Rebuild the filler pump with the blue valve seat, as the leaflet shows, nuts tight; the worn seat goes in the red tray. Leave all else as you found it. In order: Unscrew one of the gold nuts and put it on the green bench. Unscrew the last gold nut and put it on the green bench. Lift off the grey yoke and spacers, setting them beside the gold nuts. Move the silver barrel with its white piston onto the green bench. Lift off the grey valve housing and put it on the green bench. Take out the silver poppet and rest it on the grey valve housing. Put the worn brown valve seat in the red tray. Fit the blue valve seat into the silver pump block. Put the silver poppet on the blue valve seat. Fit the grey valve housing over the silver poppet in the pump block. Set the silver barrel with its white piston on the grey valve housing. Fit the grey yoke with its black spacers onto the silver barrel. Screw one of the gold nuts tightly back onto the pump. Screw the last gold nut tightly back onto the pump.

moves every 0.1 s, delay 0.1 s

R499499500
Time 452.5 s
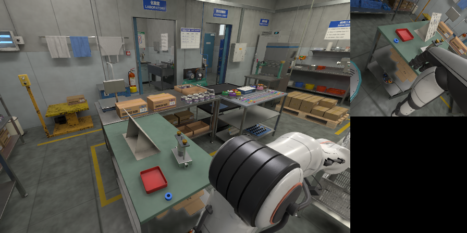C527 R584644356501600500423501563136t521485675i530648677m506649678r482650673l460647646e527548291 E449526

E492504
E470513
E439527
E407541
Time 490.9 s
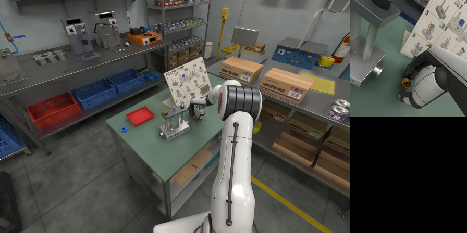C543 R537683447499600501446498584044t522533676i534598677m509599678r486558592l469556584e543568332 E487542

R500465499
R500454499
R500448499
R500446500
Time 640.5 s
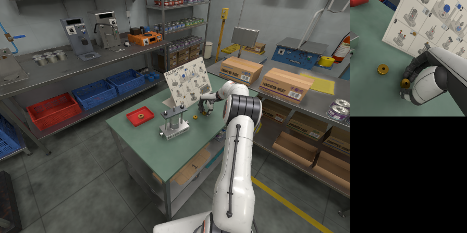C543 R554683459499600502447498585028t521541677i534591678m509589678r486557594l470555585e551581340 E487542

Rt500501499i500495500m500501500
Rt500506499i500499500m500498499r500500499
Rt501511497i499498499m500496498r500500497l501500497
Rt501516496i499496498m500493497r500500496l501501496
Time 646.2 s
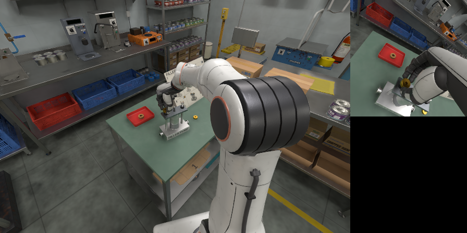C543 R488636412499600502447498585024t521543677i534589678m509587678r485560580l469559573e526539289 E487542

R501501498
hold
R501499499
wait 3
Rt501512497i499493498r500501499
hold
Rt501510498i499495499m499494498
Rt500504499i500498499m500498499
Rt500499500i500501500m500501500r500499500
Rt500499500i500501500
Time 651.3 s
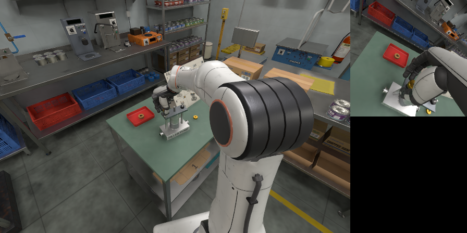C543 R485638408500600501447499585033t522541676i533593678m509599680r486557594l469555584e526538287 E487542

R523501517m500489497
R513501517i498492498
R496500511i499491498m499500500
R481499504i500497499m500502500
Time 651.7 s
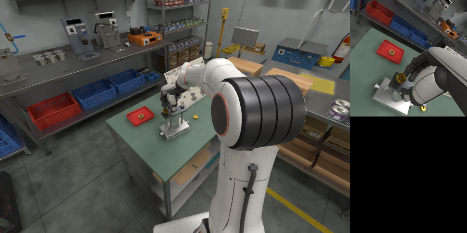C543 R493638415500600500447500585030t521540676i533593678m509591677r486557594l469555584e527540293 E487542

R473499493i501500500
R473499485
R480499480t506506500
R491499481t505509499i500501500
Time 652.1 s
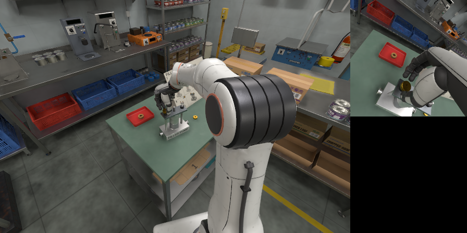C543 R484638413500600500447500585037t517534677i534592678m509593678r486557594l469555584e525540292 E487542

R508499486t502503499
R521499494t499500500
R528500505t499499500
R530501513m499493498
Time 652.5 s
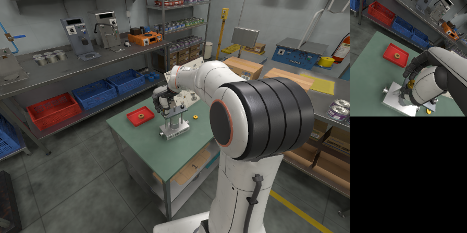C543 R485638408500600501447499585033t522541676i534593678m510599679r486557594l469555584e526538287 E487542

R523501517m498489497
R514501517i498492499m499493498
R506501511i498491499m500499500
R502499504m500501501
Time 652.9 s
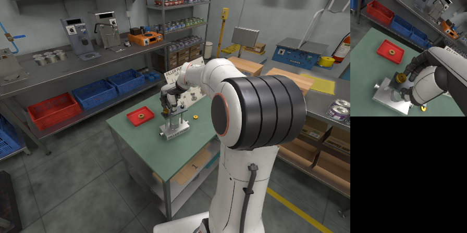C543 R494638415500600500447500585030t521541676i534593678m508590677r486557594l469555584e527540293 E487542

Ri499500500m500502501
Ri500501500
R499499499
R490499499
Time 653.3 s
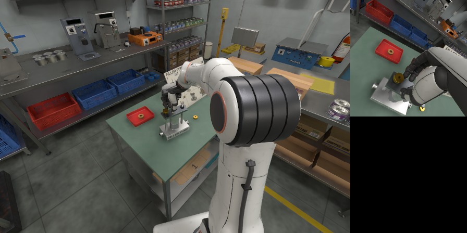C543 R494638416500600500447500585030t521541676i533592678m509592678r486557594l469555584e527540293 E487542

R479499499i500501500
R473499493
R473499485t501500500
R479500480t507506500
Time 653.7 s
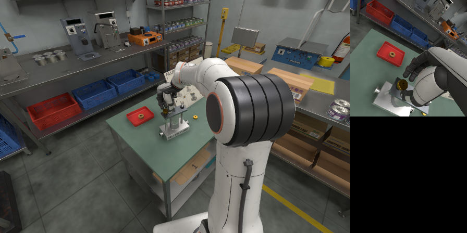C543 R485638414501600500447501585038t516533677i533593678m509592678r486557594l469555584e525540292 E487542

R491500480t506509499
R508499486t502504500
R521498495t499500500
R528499505
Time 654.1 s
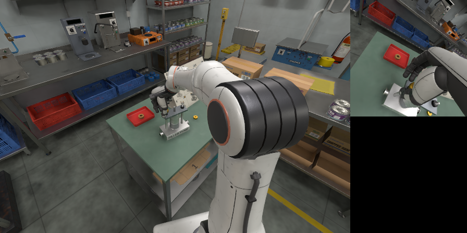C543 R483638408501600501447500585030t523541677i533593678m509593678r486557594l469555584e526538288 E487542

R531501513
R523501517m500489497
R513501517i499492499m500494498
R496500511i499491499m500499500
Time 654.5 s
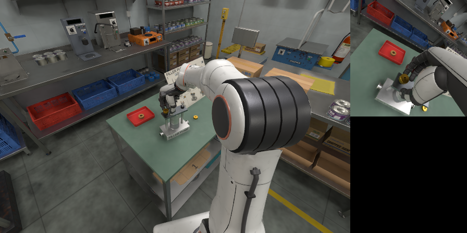C543 R492638412500600500447500585034t521540677i535599679m509593678r486557594l469555584e527539291 E487542

R482499504m500502500
R473499493i499500500m500502501
R473499485i500502500
R479499480t506506499
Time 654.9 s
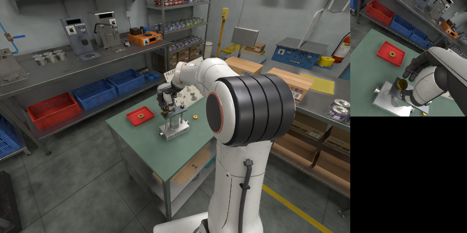C543 R487638415500600500447501585035t516535677i533591678m509592678r486557594l469555584e525540293 E487542

R491500481t505509499
R508499487t502503500
R521499494t500500501
R528499505t499499500
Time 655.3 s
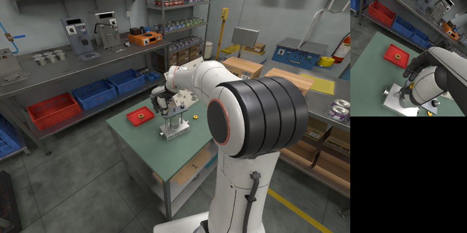C543 R483638408501600501447500585030t522542677i534593678m509593678r486557594l469555584e526538288 E487542

R530501513m499493498
R523501517m499489497
R513501517i498493499m500494498
R496500512i498491498m500499500
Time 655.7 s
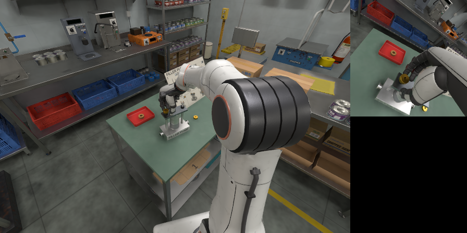C543 R493638413500600500447500585032t521541677i534597679m509592678r486557594l469555584e527540292 E487542

R481499504m500501500
R474499493i500499500m500502500
R473499484i501501500
R479499480t506505499
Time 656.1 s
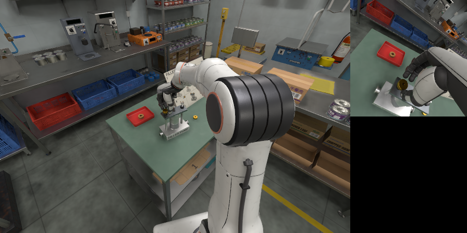C543 R487638415501600500447501585035t516535677i533591678m509592678r486557594l469555584e525540293 E487542

R490499481t506508499i500501500
R508499487t502503500
R521499495t500501500
R528499505t499499500
